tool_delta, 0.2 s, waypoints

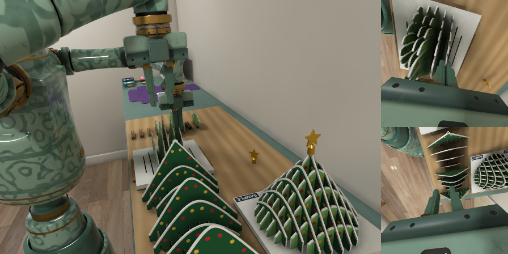R -68 134 490, -1 100 1, 96 1 28, 24. L -68 328 814, 0 100 -3, 97 1 25, 2. Base. Camera 472, -3 38 93, 100 8 0

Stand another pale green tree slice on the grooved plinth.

R500500500 L498500505501502500498 B500500500
